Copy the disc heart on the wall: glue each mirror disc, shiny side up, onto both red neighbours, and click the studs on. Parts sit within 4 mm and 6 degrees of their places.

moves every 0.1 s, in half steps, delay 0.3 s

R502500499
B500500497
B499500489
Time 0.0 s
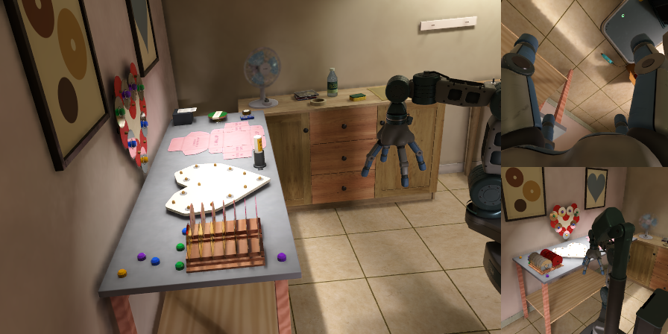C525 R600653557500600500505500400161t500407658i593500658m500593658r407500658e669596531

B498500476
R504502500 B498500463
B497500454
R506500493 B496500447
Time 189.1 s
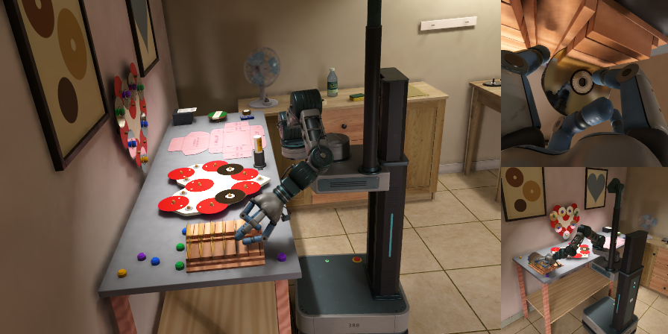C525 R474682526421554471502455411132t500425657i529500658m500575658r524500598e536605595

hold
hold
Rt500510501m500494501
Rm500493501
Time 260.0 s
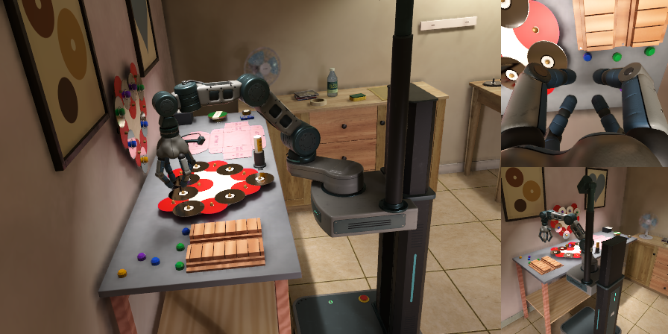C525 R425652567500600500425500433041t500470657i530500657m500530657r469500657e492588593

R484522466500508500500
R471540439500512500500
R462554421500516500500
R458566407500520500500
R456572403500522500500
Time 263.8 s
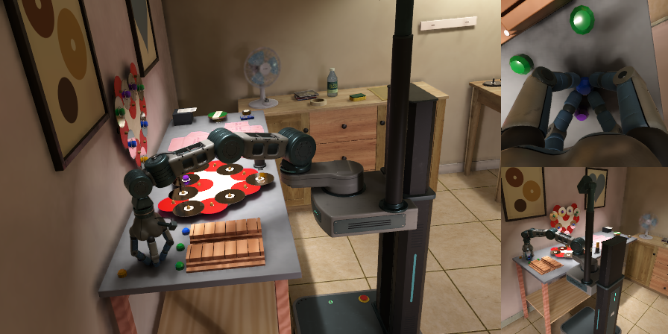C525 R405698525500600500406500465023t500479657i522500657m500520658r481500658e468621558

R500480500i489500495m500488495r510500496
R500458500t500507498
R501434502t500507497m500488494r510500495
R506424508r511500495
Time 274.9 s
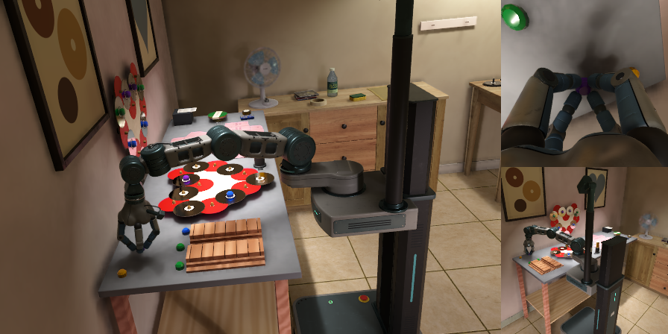C525 R393688534490599497405489471020t500480657i520500657m500519657r480500657e466621563

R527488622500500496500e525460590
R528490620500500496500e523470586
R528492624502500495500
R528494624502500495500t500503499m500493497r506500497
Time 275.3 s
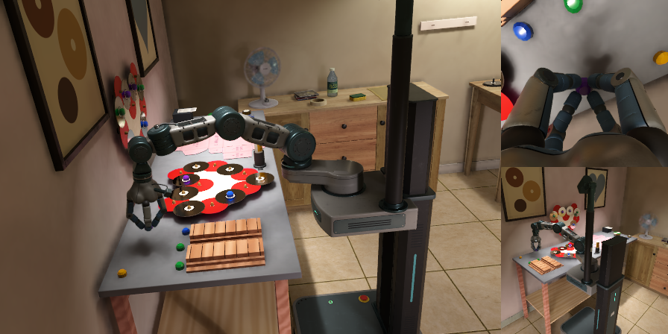C525 R397682552491600498405491471020t500480657i520500657m500519657r480500657e470609577

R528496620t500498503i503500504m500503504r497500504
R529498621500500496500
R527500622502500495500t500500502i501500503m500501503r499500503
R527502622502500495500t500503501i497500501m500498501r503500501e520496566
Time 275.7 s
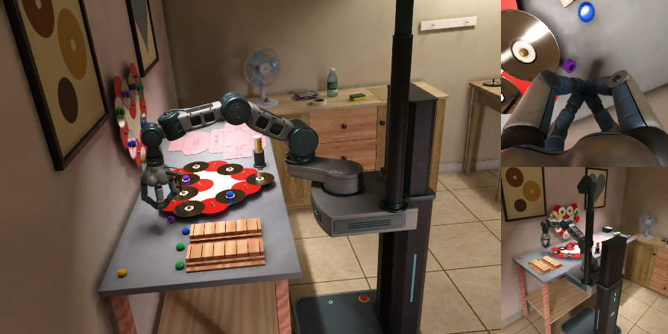C525 R404680581494600498405494471004t500488654i511500654m500511654r489500654e476603595

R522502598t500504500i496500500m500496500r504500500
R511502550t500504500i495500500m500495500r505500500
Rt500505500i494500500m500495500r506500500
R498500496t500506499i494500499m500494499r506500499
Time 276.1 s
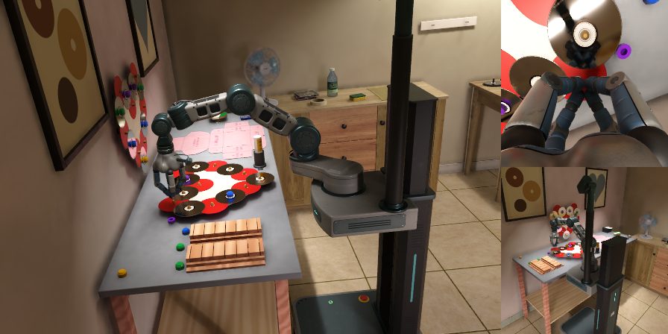C525 R410680607497600499404497471006t500488658i513500658m500513657r487500658e481599609

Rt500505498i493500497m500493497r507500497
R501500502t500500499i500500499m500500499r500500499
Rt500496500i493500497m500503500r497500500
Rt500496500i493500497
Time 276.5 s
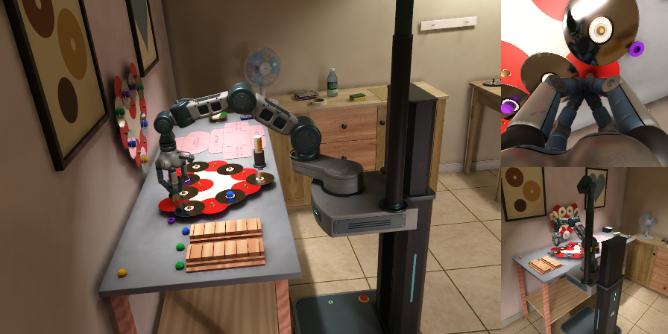C525 R410680610497600499404497471003t500489659i511500660m500511659r489500659e483599613

Rt500496500m500503500r497500500
Rt500496500i493500497m500503500r497500500
Rt500496500i494500497m500503500r497500500
Rt500496500i494500497m500503500r497500500
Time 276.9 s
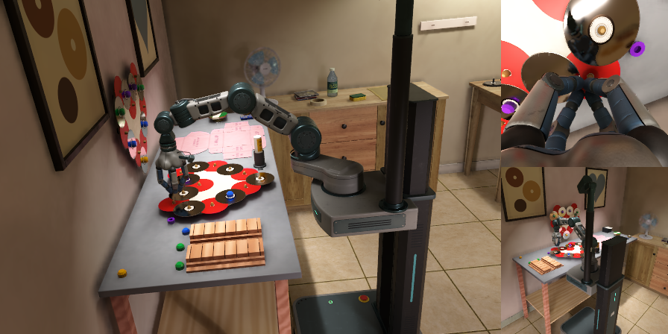C525 R410680610497600499404497471010t500486659i509500658m500514659r486500659e483599613

Rt500496499i494500496m500503500r497500500
Rt500496499i494500496m500503500r497500500
Rt500496499i494500496m500503500r497500500
Rt500496499i494500496m500503500r497500500
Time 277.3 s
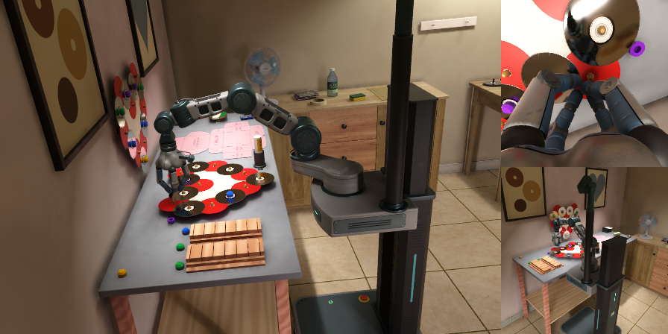C525 R410680610497600499404497471018t500481659i503500656m500518660r483500659e483599613

Rt500496499i494500496m500503500r497500500
Rt500495500i494500496m500503500r497500500
Rt500494500i491500492m500506499r494500499
R499500494500488500500i492500493m500506499r494500499
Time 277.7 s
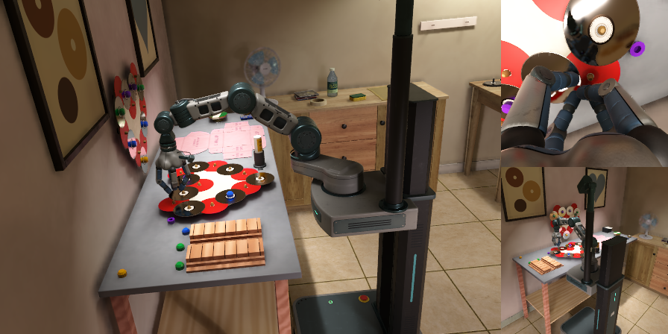C525 R410680610497600499404497471027t500476657i496500651m500522659r479500659e483599613

R499500485500470500500t500498500i494500494m500506499r494500499
R500502476500454500500i495500495m500504499r494500499
R498502472502444499500i497500495r494500499
R497502470502438499500i497500495r493500499
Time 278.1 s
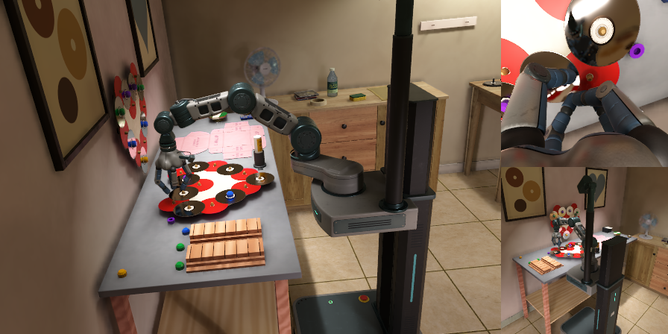C525 R410680609498600499406497465039t500470657i487500643m500527659r473500658e482599613

R498502468502438499500i498500496r492500500
R499502470501438502500i498500495
R499504470501438502500i498500495
R498504472502440499500i498500495
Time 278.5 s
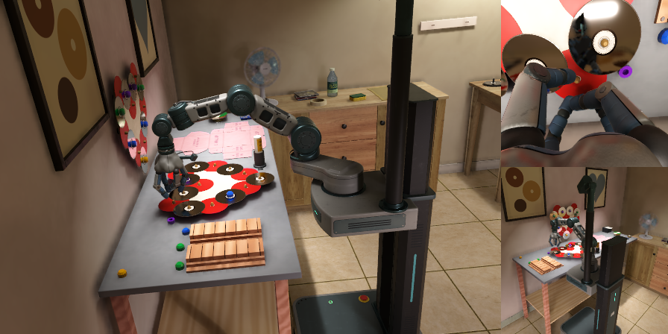C525 R410681603498600499429498430042t500469657i483500638m500530658r466500657e482600610

R497506470502440499500i498500495
R498508472502438499500i498500495e497514488
R501508473502438499500i498500495e498514487
R499510474500438500500i498500495e497508488
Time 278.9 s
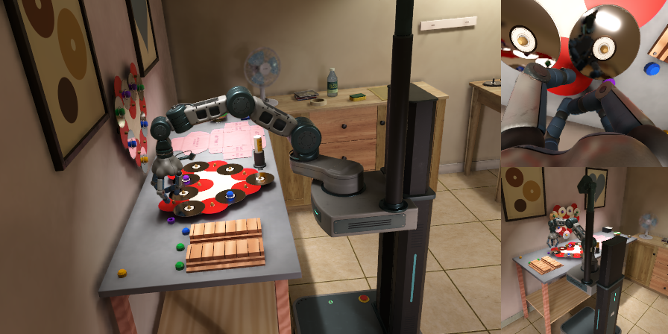C525 R409681597499600499467499406042t500469657i480500632m500530658r462500658e481601607

R498512472500438500500i498500495e497510488
R497512475500438500500i499500495
R498514477500440500500i499500495
R500516476500438500500i499500495
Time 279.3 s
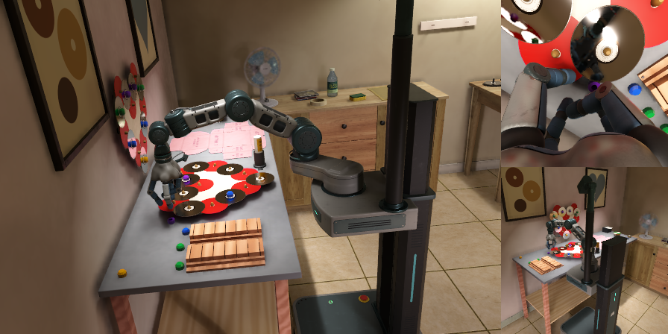C525 R409684591500600499513499401042t500469657i478500626m500530658r461500658e479604604

R500516476501438502500i499500495
R499516479501446502500i499500495
R499514483502456499500i499500495
R499510489502472499500i499500495
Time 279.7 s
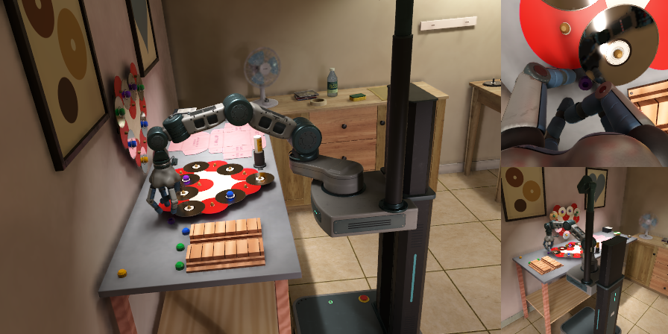C525 R409687586500600499556499417042t500469657i476500620m500530658r461500658e478606601

R501504497500488500500i500500495
R501500502i500500495
Ri500500495
hold
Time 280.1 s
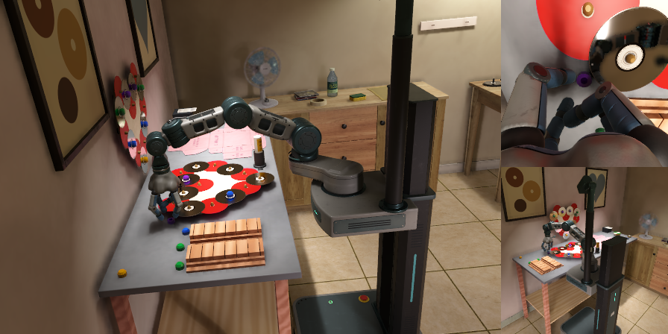C525 R409689583500600500576500436042t500469657i475500614m500530658r461500658e477608599

R500508500i500500497
R500522500i500500497
R497528499i500500497
R497528499i500500497
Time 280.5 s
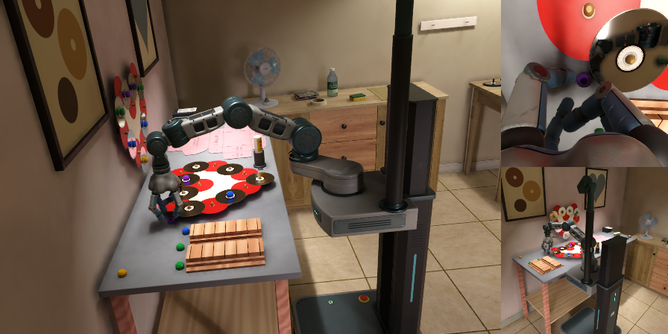C525 R409689583500600500577500436042t500469657i475500609m500530658r461500658e477608599

R500524500i500500497
R503522501i500500497
R500514500i500500497
R500506500i500500497
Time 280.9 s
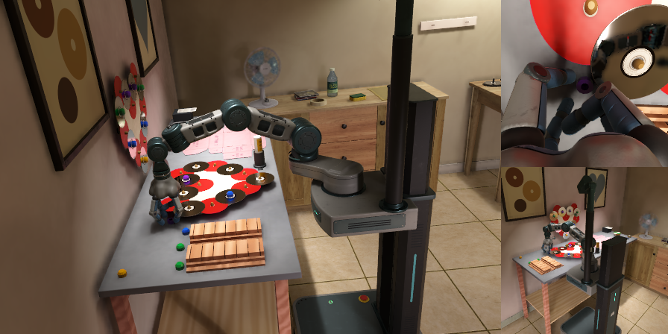C525 R408695583500600500577500436042t500469657i476500605m500530658r461500658e476610598

Ri500500497
Ri501500497
Rt500504500i501500497m500496500
Rt500505502m500496501
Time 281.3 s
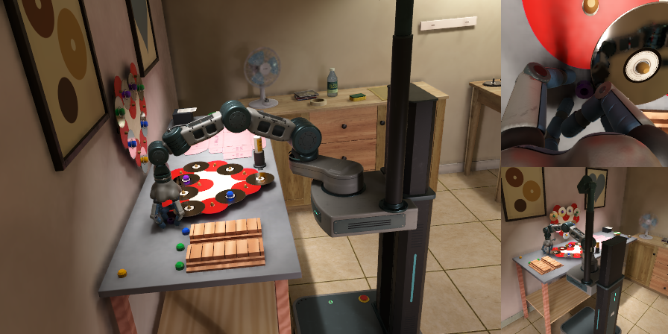C525 R409698583500600500577500436042t500469657i476500602m500530658r461500658e476611598

Rt500505501
Rt500507500m500496501
Rt500506499
Rm500496500
Rm500496501
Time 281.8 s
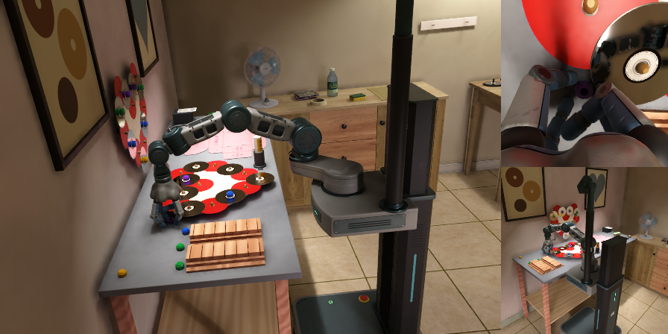C525 R409698583500600500577500436034t500474659i477500599m500527659r461500658e476611598

hold
Rm500496501
hold
Rt500502499m500496500
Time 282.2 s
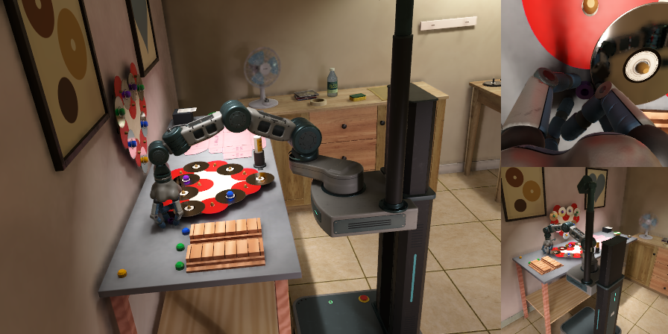C525 R409698583500600500577500436025t500480658i477500599m500523659r461500658e476611598

hold
Rt500503499m500496500
Rt500503499
R492500493500506500500t500503498m500495499
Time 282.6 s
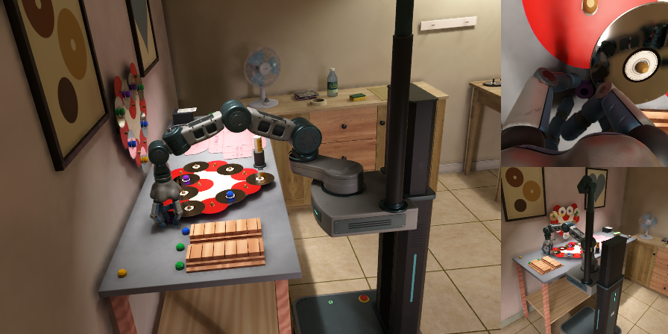C525 R409697583500600500577500436023t500479658i477500599m500522661r461500658e476611598

R483496484500514500500
R477494475501522502500t500500501
R479494475499530503500t500499501e490512485
R482496475497534504500t500499501m500495499e492510488
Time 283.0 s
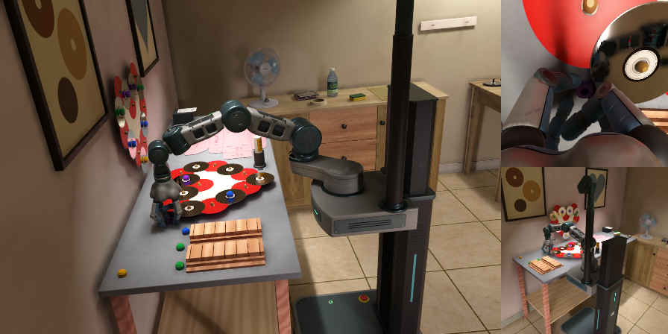C525 R408697582500600500575500434022t500480657i477500599m500522662r461500658e475611598

R483498479498538505500t500501500e494508487
R484498476498538505500t500503499
R485498478498538505500t500505498
R484498481498538505500t500507496m500496499
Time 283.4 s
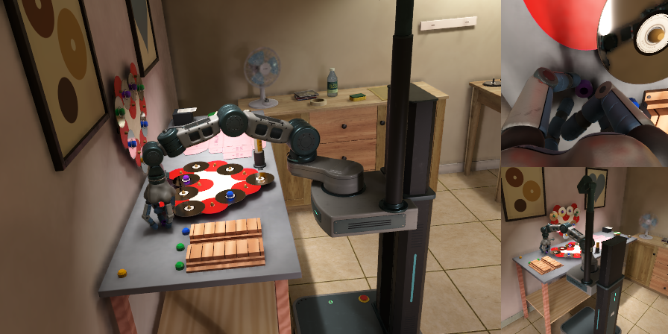C525 R404696577499600499560500420023t500478658i477500599m500520662r461500658e473613595

R485500478498538505500
R484500476498538505500
R483498479498538505500t500498501
R487500482499536512500t500496503
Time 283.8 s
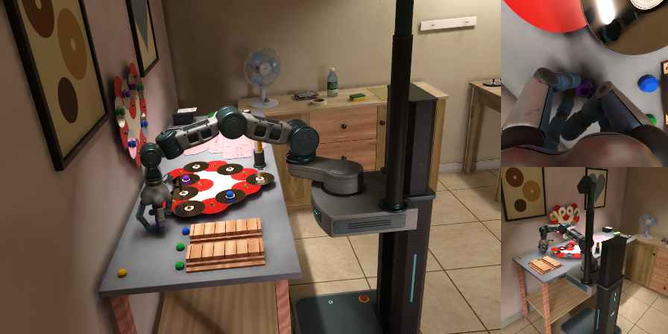C525 R400696573494600499535501406022t500480658i477500599m500521663r461500658e472614592

R492500484498530519500t500496503
R497500488499524525500m500496499
R499500494501520530500t500503499m500497499
R501502493503520534500t500507497m500497500
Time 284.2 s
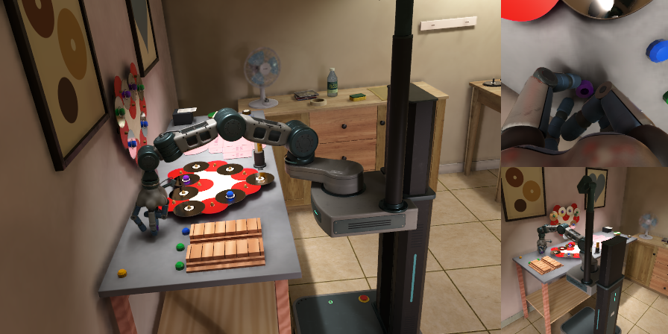C525 R397696568489599500508501400023t500478658i477500599m500521663r461500658e471614588

R503500492504518536500e548492493
R504502494504514536500
R503504496504510536500t500501499
R503504496505506538500t500501499
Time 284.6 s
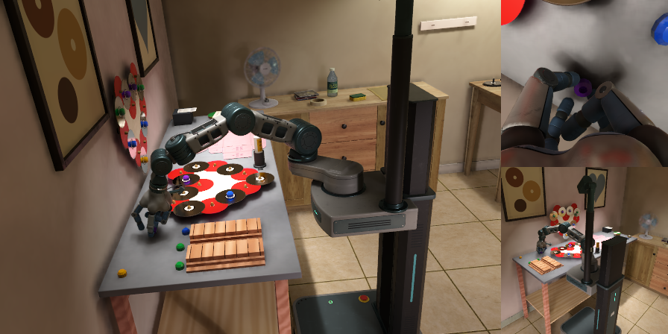C525 R396696566468595503491501400023t500478659i477500599m500519663r461500658e479609587

R505506496505502539500t500501498
R506506499507502539500t500502497
R504506500507500539500t500503497
R504508498507500532500t500504498
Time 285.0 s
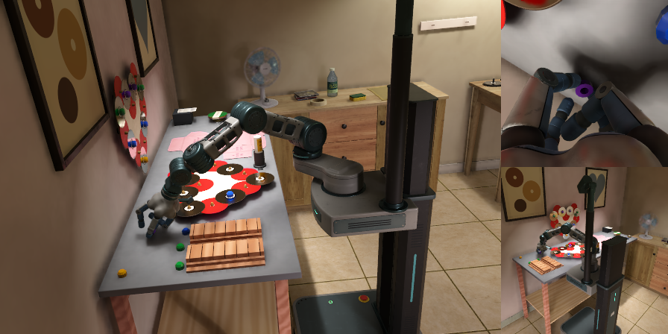C525 R395696565445583509483500401023t500479658i477500599m500520664r461500658e488609585

R502508499504500522500
R500506500502500513500
hold
R502500499501500502500
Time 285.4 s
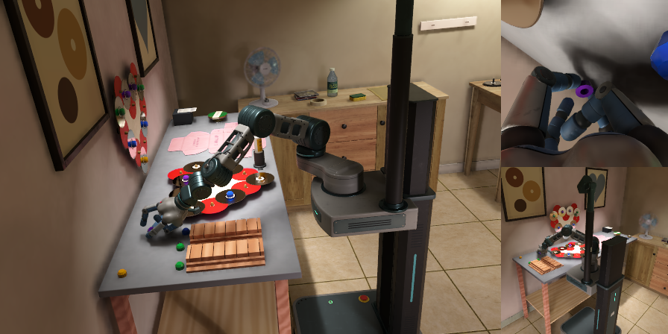C525 R396697565425565513483500402022t500480656i477500599m500520664r461500658e494612582

hold
Rt500497501m500502501
Rt500494500m500504500
Rt500495499
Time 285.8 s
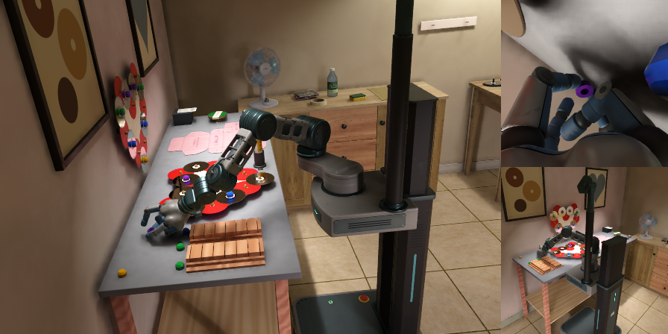C525 R396698565421560514483500402022t500480656i477500599m500521664r461500658e495614581

Rt500494500m500504500
Rt500496501m500504500
Rm500504500
Rm500504500
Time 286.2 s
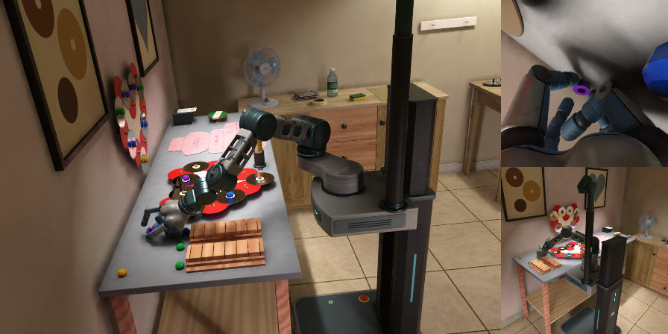C525 R396698565421560514483500402029t500475656i477500599m500524664r461500658e495614580

Rt500500501m500504500
Rm500504500
Rm500504500
Rm500504500
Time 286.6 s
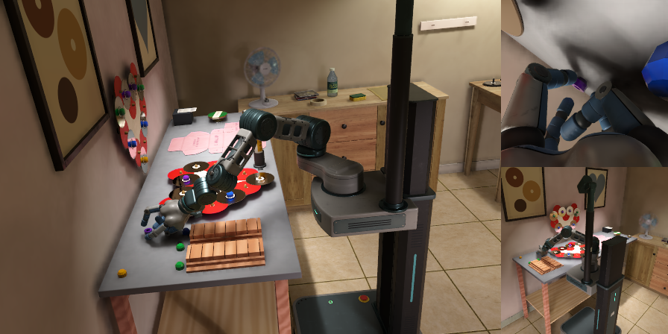C525 R396698565421560514483500402038t500471657i477500599m500528664r461500658e495614580

Rm500504500
Rm500504500
Rm500505499
R498492501m500503499
